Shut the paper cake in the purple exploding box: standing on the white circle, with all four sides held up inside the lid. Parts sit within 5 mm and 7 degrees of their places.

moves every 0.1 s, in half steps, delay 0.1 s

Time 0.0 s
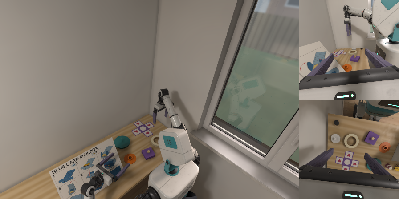C535 R535745528500600500427500432128e562712467 L466753434557507582582497443128e446815350

hold
R500498500 L500498500
R500490500e500490500 L500490500e500490500
R500480500e500478500 L500480500e500480500
R500472500e499468499 L500470500e500470500
R500464500e500462500 L500464500e500464500
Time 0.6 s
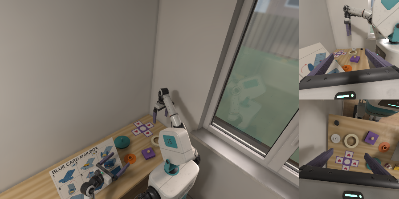C535 R535743528500600500427500432128e562710467 L466750434557507582582497443128e446813350

R500454500e500460503 L500456500e499456499
R500446500e501460507 L500448500e496448498
R500454500e501460504 L500452500e497452500
R500462500e500460500 L500460500e500460500
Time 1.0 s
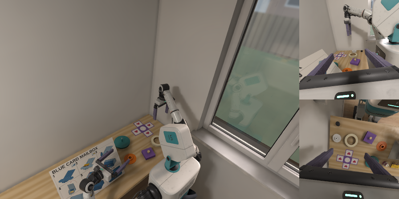C535 R535732528500600500427500432128e562701468 L466741434557507582582497443128e445803349

R500462500e500460500 L500462500e501462501
R500458500e500460500 L500460500e500460500
R500458500e501460501 L500458500e500458500
R500460500e500460500 L500460500e500460500
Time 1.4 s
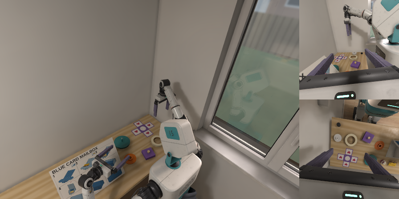C535 R535724528500600500427500432128e562692468 L466731434557507582582497443128e445794349

R500464500e499460499 L500464500e501464501
R500462500e500460500 L500462500e500462500
R500460500e500460500 L500460500e500460500
R500458500e500460500 L500458500e500460500
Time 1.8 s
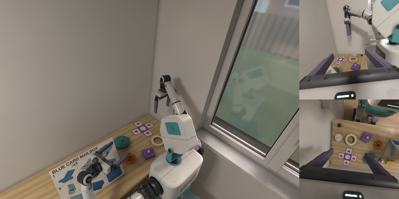C535 R535715528500600500427500432128e562684468 L466723434557507582582497443128e445785349

R500462500e499460499 L500462500e501462501
R500462500e500460500 L500462500e500462500
R500460500e500460500 L500460500e500460500
R500460500e500460500 L500460500e500460500
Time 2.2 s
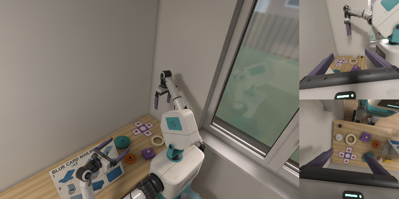C535 R535706528500600500427500432128e562675468 L466714434557507582582497443128e445776349

R500462500e500460500 L500462500e500462500
R500460500e500462500 L500460500e500462500
R500460500e500460500 L500460500e500460500
R500462500e500460500 L500460500e500460500
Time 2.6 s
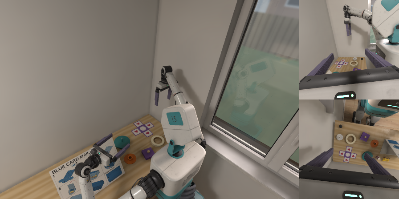C535 R535697528500600500427500432128e562666468 L466705434557507582582497443128e445767349

R500462500e500460500 L500462500e500462500
R500464500e499460499 L500464500e501464501
R500470500e499460493 L500470500e504470502
R500478500e498468491 L500480500e506480500
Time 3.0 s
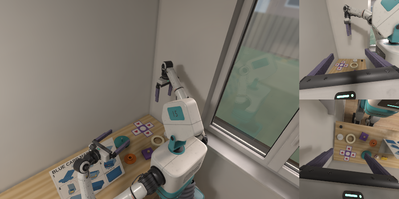C535 R535689528500600500427500432128e562657468 L466696434557507582582497443128e445759349

R500488500e499482496 L500490500e503490500
hold
hold
R500500500
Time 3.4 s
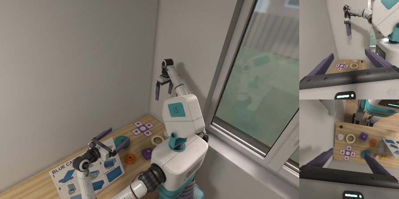C535 R535686528500600500427500432128e562653467 L466694434557507582582497443128e446756350

hold
hold
R478496523508486509461e491506505 L504486507505504493460
R454492551519472518500e485510511 L509470516512508486460
R430482581533458524500e485510516 L516454526518512478460
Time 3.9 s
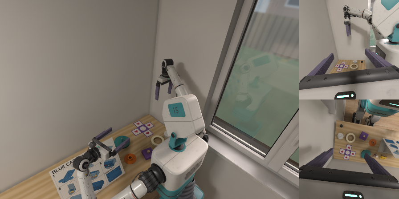C535 R533685530497600502429500429128e561653467 L466693434558505581582496442128e446756350

R415468603546448529500e488508519 L520442531520516471460
R416450613556446528500e488510519 L520436531520518468460
R423436614561450522500e494508517 L519434529520516465470
R435422612567456514500e495506515 L517434530517516465500
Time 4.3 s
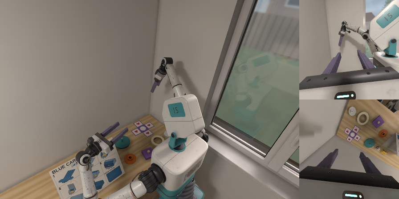C535 R516679550473592527458514410089e558656472 L470681441565482573573490432056e444759359

R445408608572462510500e494506514 L517436530514518465500
R459394603575468502500 L516438532513518464500
R473384598579474495500 L516440532511518465500
R487376589581482488500 L517444533506518468500
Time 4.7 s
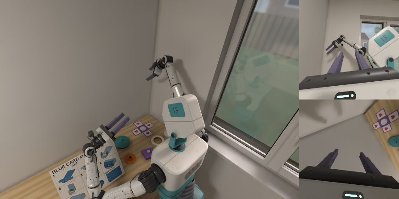C535 R504660574456568559483558420089e558657477 L474667448566456561559480422047e443762373

R498368578580490483500 L517446536503518468500
R509360565580496478500 L520450539500518467500
R520358555582504474500 L522456542497518470500
R530356538582512468500 L525460542494518473500
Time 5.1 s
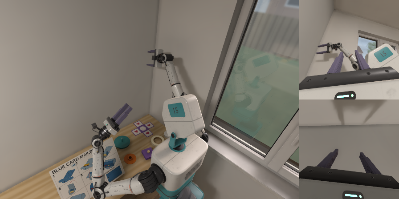C535 R503632591455531584500594466089e557658481 L478655456561439550540470414047e443762386

R532356520578518464500 L527464544493516474500
R535360503574522462500 L529470546491516476500
R539366492572526460500 L532474547488516478500
R536370475571532459500 L536478548485514481500
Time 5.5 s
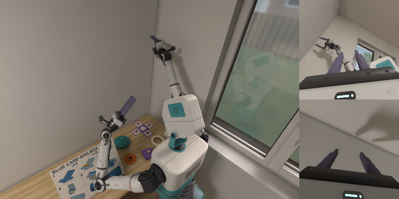C535 R510602596468489594526594520089e556660483 L484647466555430546521459411047e443759397

R530376459567536457500 L536484548484512482500
R522386447564540457500 L539490548484512482500
R517396438561542457500 L542494548484512485500
R506408429558542454500 L543498547481510488500
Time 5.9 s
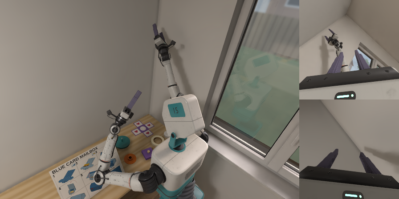C535 R516575588482451585562562549089e553663485 L492643476550428548505447415047e442752403

R497418426557544456500 L542502546481508491500
R486434426551542458500 L541506544481506491500
R477452434545540461500 L539510545481504491500
R476460435543540461500 L539514543480504494500
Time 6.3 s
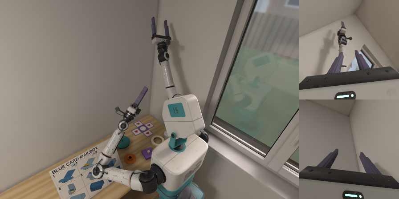C535 R515558573485425565591515539089e551667490 L502643487547431555494436424047e439742405

R471470442538540462500 L538518544479504495500
R470478446537540463500 L535522544478502496500
R464484452537542463500 L534526545479498498500
R461492457536544462500 L526532546477496499500
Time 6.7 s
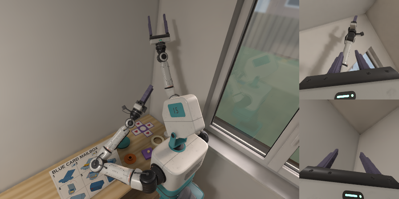C535 R509551560478414546597480509089e551670495 L511647496546438564489425435047e437729407

R460500463534546460500 L519538547476494500500
R459504467534550460500 L500540547477488508500
R459508476534554460500 L480540543478484515500
R462512483536560459500 L463538534482484522500
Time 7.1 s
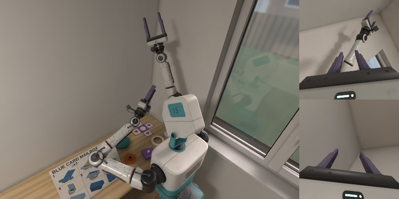C535 R500550552466412534583455467089e554672501 L514655507543450575493415448047e437716406

R467514487538564459500 L455534525486486529500
R471514492538566462500 L454532518487488533500
R479514495540566466500 L458534514487492536500
R483512491544564468500 L463538510487494536500
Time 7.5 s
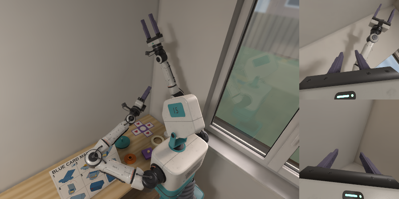C535 R493553550455416529541451423089e558672504 L505663513542468585516411458047e436702395

R483512491545564469500 L466542510487494536500
R482514484548562469500 L466546510487496536500
R475516476551558469500 L466550507486498538500
R467526476554556467500 L463554507483498538500
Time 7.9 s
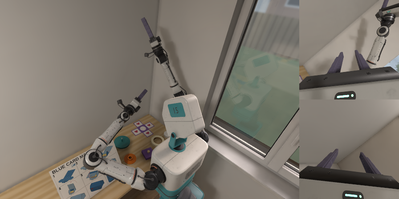C535 R489556547448418524487479403089e562672508 L497672515545488588542416467047e438692387

R460536474554552464500 L460558504483498538500
R450550475555548460500 L460560501483500538500
R439566481556546457500 L459560497481500539500
R433584489554542453500e535488506 L459562494480502537500
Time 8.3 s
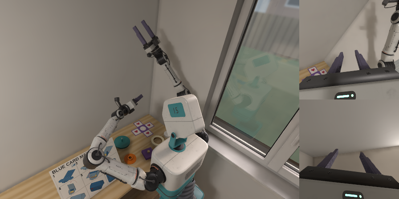C535 R480563542435425515450527417089e570670511 L489684516545512589565428477047e442683383

R429602497552540447500e535482500 L458560493480504537500
R433618513549538444500e537478493 L457560488480504537500
R440628520548536442500 L455558484480506535500
R449636528545534442500 L454554480479506533500
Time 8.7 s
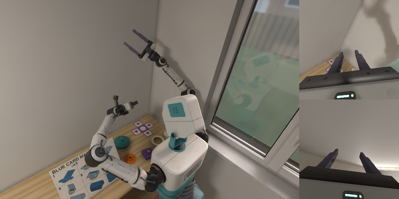C535 R466585541415449512450574455089e577667512 L479698514540537584583447484047e445678383

R460640534540530444500 L454554477479508533500
R472642534538526443500 L456550473479510533500
R482642530536524442500 L453548470477510532500
R492644524538520441500 L452544466476510530500
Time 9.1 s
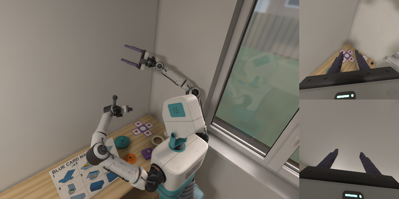C535 R457615548404483522481598492089e583662508 L469709509533558574593467485047e447675384

R501646518538516441500e512488486 L453540461478512529500
R508646509536510439500e511500503 L455536460478512529500
R514644498536504439500e509508513 L454532459476512527500
R521642481535496438500e509514519 L454528456475514526500
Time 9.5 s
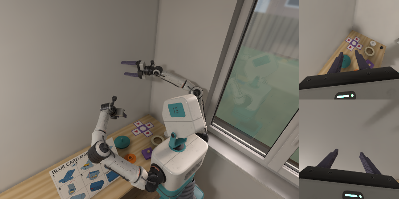C535 R456647552408517534526594521089e586659505 L459718501524576560597485481047e449673385

R524638467534490439500e505510514 L457524453475514523500
R529630454532482440500e505506512 L465516459479510519500
R532626440529474440500e501510513 L476510471485508514500
R538618429526468443500e500510511 L486504485491504508500
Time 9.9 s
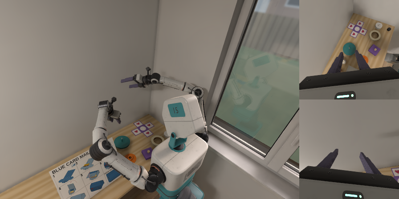C535 R462678545420548537560565547089e588661508 L449723491514589544596498473047e450671387

R540614422522464444500e497506506
R546606414519460447500e494502503
R549600409515456448500e494504503
R555592406512452451500e493506507
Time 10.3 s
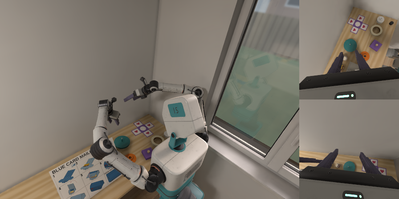C535 R471703528437572529563526573089e588662510 L447724489512591540596500471047e451671388

R558584406509450454500e490506507
R550564421504456463500e491506505
R538544441501468475500
R521522470501484486500
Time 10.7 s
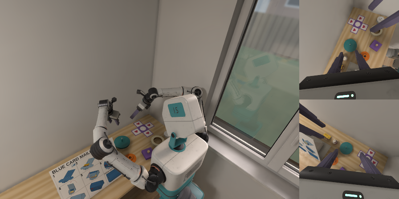C535 R483721509456588516538502592089e587663511 L448724489512591540596500471047e451671388

R506506492
hold
hold
hold
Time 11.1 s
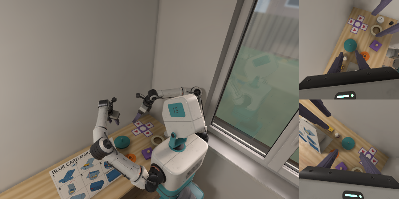C535 R485724505460591514532499595089e586663511 L448724489512591540596500471047e451671388

R500500500
B498500506
B496500516
B492500528
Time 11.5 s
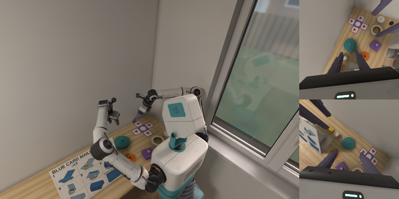C535 R485724504460591513531500595089e586664511 L447724488511591540596500472047e451671387

R497500497500498500500 L499500496 B489500539
B486499549
B484499558
R501498499 B482499565
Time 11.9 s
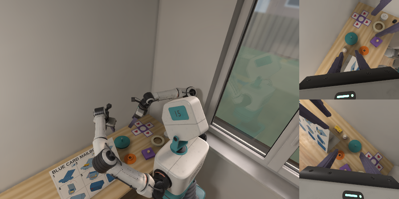C535 R477724490459591507517500599089e577664510 L441724468506591542599500485047e458671371

L500500497 B481499570
B480498574
R500500500 B479498576
R500500500 B479499577
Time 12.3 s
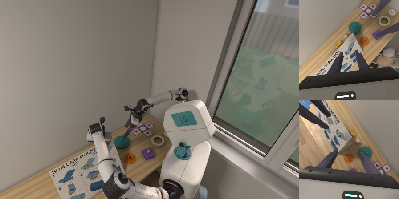C535 R468724463458591498495500600089e562664505 L438724434497591542600500507047e475671344

B480499575
B480499572
B481499567
B483499561
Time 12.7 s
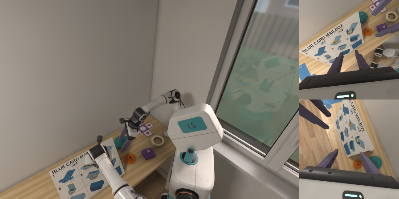C535 R465724434460591489473500596089e547664497 L443724400487591540596500529047e499671320

B486499553
L499500501 B489499543
B491499533
R500500503 L498500504 B494500522
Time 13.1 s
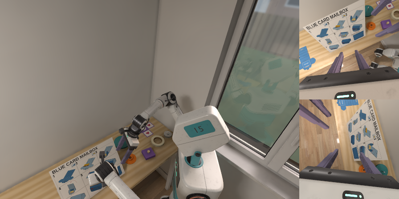C535 R467723415462591483458500591089e538664489 L450724378481591538590500543047e520671306

R500500503 B497500510
R498500504 B506500499
B520500490
B535500483
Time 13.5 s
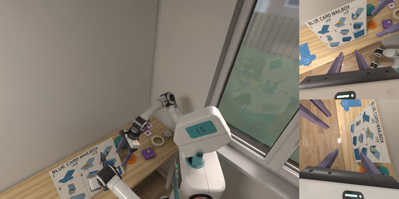C535 R467723413462591482456500590089e535664487 L451724375480591538589501545047e524671304

B542499480
B539499482
B526500488
L506496500 B510500495
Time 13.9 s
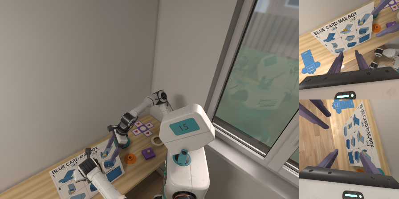C535 R449724422461591484461500592089e524664491 L431725385483591538591500540047e503671309

hold
B499500500
B501500499
B503500498
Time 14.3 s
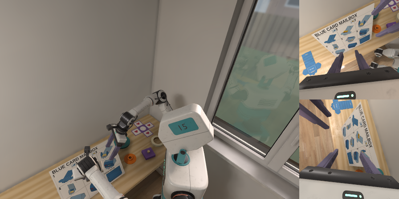C535 R450723422461591484462500592089e522664492 L431724385483591538592501540047e499671310

B505500498
B506500498
B506500497
B507500497
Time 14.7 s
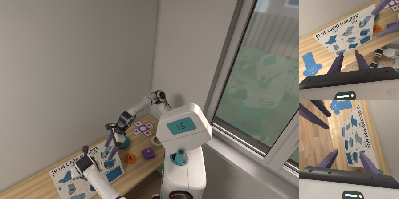C535 R447723423461591484462500593089e521664492 L429724386483591539592500539047e497671311

B508500497
B508500496
B508500496
B509500496
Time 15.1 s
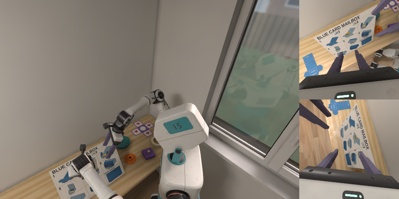C535 R444723425461591485463500593089e519664493 L425724388484591539592500538047e493671312

B510500495
B510500495
B510500495
B510500495
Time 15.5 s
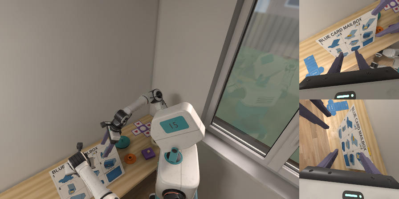C535 R440723427461591485465500594089e516664495 L421724391484591539593500537047e487671314

B510500495
B511500495
B511500495
B511500495
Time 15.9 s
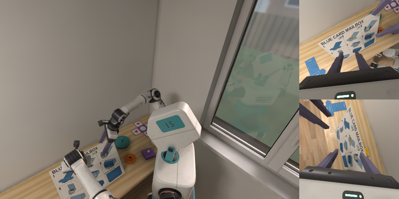C535 R436723430460591486466500594089e513664496 L416724394485591539593500536047e481671316

B510500495
B510500495
B509500495
B509500496
